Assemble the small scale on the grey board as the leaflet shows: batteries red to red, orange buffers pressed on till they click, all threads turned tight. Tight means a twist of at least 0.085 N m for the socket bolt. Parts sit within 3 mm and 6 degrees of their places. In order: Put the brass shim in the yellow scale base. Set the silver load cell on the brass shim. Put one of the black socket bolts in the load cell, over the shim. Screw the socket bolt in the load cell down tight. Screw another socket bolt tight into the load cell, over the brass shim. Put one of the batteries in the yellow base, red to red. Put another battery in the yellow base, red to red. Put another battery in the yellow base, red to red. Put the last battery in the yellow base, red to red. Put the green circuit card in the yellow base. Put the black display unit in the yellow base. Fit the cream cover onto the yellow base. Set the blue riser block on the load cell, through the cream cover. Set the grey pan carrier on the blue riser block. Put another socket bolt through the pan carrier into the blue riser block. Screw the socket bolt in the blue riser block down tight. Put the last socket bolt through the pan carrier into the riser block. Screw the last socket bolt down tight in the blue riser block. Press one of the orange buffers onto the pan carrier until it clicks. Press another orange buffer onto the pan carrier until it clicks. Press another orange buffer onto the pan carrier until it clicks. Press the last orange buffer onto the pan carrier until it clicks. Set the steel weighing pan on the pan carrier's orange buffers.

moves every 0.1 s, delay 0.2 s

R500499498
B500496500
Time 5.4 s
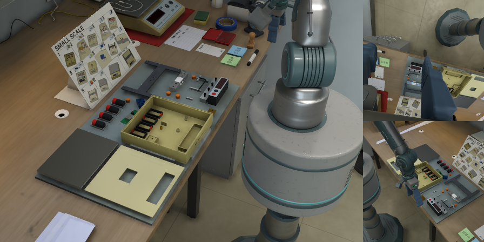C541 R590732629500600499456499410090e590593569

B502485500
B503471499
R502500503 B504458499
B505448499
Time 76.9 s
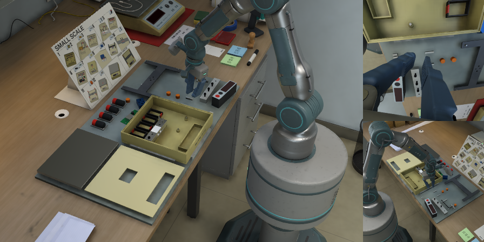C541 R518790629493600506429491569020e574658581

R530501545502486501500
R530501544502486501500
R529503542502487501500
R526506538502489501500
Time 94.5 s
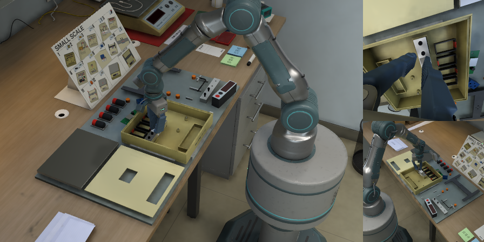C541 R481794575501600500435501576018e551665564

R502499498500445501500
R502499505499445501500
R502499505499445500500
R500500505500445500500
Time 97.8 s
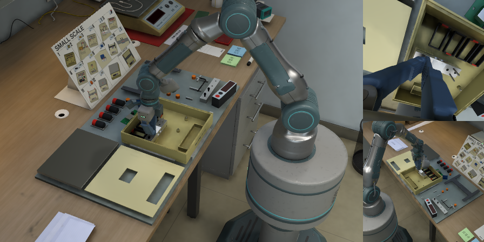C541 R478797571501600500533500594000e547668562

R500518501499524499500
R498518502499545499500
R498518503499555499500
R499518503499557500500
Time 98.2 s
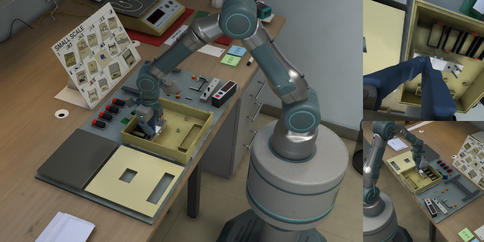C541 R477797571501600501562499579000e546668562

R500518504499558500500
R500518504499558500500
R501518504499558500500
R502518505499558500500
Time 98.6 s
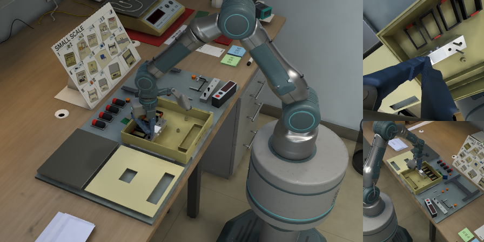C541 R476797573501600500600499508000e545669563

R503518504499558500500
R505518504500558500500
R506518504500558500500
R507518503500558500500
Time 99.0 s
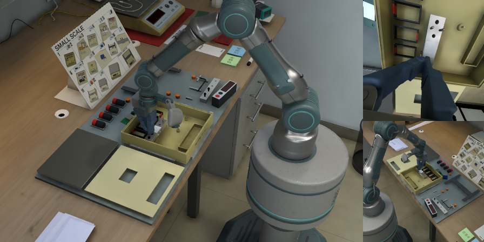C541 R476797574501600499579499439000e545669564

R507518502500558500500
R508518500501558499500
R508518499501558499500
R508518498500558499500
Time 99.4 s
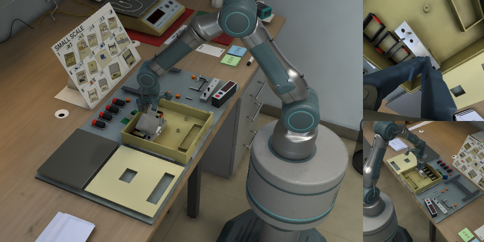C541 R478797575500600499497499400000e547668564

R508518497500558499500
R508518496501558499500
R507518495501558498500
R506518494500558498500
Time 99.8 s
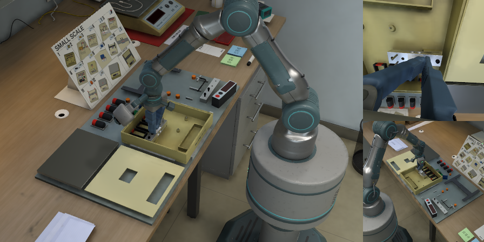C541 R479797575499600499431499428000e548667564

R505518493500557498500
R503518492500557498500
R501518491499558498500
R500518491499558498500
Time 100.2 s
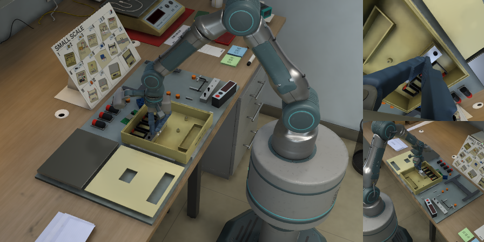C541 R481797574499600500401499513000e549667563

R498518492499558498500
R496518493499558498500
R495518494499558498500
R494518495499554499500
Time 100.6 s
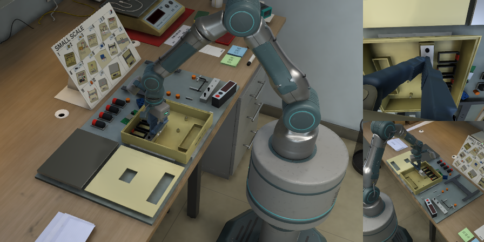C541 R481797572500600501444499583000e548667562

R495518497499534499500
R497517498498513499500
R498511498
R498504499
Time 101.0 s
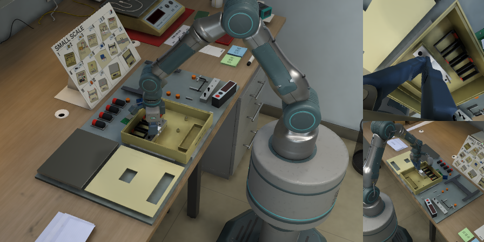C541 R480797571501600501492499600000e547667562

R498503499
hold
hold
hold
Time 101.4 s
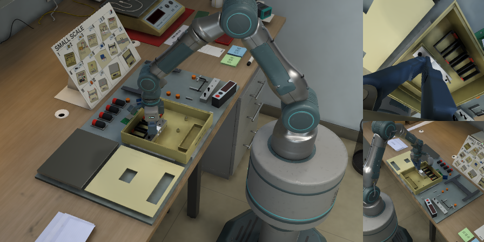C541 R479797571502600500492500600000e547667562

R500489500500499501500
R498475503500495501536
R492472513501483501500
R485481524502471501500
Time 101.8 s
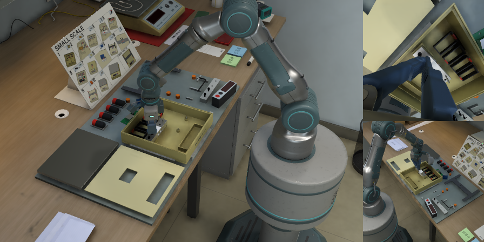C541 R478793571501600500489500599000e550666562

R480492530503464501500
R480499531503462502500
R480502530503461503500
R480502530503461503500
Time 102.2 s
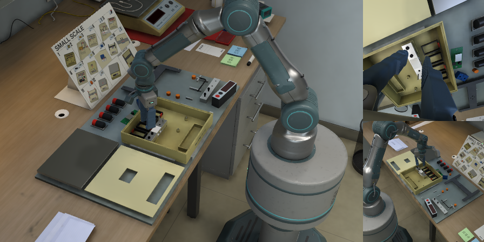C541 R470788582499600503443497582036e548667566

R480502530503462503500
R479502530502462504500
R479502530501462504500
R480502530501461504500
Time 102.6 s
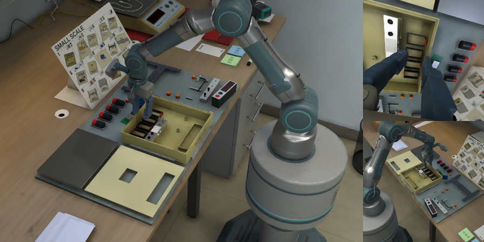C541 R462790593494600504411493544036e544671570

R480502529500461504500
R480502529500462504500
R480502529500462504500
R480502528499461504500
